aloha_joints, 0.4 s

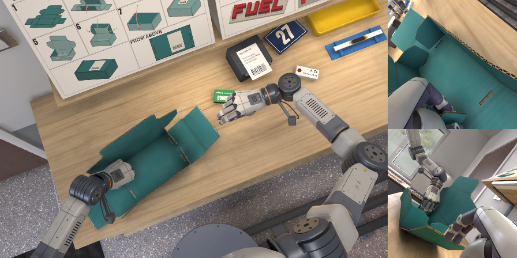R joints 19 55 -34 77 144 -71 -104, 475 -269 87, 12 67 -73, 13 72 68, 31, tips 15 23 125, 24 69 125, 6 71 126, -10 40 66, -21 39 59. L joints 48 44 -73 101 70 -53 -43, 480 116 18, 18 12 -98, -2 99 12, 0, tips 15 -38 124, 17 -51 125, 5 -49 123, -12 -46 120, -21 -46 107. Torso joints 795. Base. Camera 220 -25 1332, 22 -11 -97, -48 -87 -1
[0.831, 0.761, -1.272, 1.760, 1.226, -0.923, -0.744, 0.00, 0.015, -0.038, 0.124, 0.017, -0.051, 0.125, 0.005, -0.049, 0.123, -0.012, -0.046, 0.120, -0.021, -0.046, 0.107, 0.331, 0.959, -0.587, 1.336, 2.511, -1.233, -1.809, 0.33, 0.015, 0.023, 0.125, 0.024, 0.069, 0.125, 0.006, 0.071, 0.126, -0.010, 0.040, 0.066, -0.021, 0.039, 0.059, 0.795, 0.000, 0.000, 0.000]

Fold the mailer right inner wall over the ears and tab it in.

[0.824, 0.740, -1.283, 1.703, 1.255, -0.931, -0.771, 0.00, 0.019, -0.066, 0.111, 0.020, -0.036, 0.118, 0.005, -0.046, 0.121, -0.012, -0.046, 0.120, -0.027, -0.047, 0.108, 0.327, 0.895, -0.581, 1.259, 2.526, -1.275, -1.859, 0.28, 0.015, 0.026, 0.125, 0.024, 0.068, 0.126, 0.006, 0.068, 0.126, -0.010, 0.040, 0.066, -0.021, 0.039, 0.059, 0.793, 0.000, 0.000, 0.000]
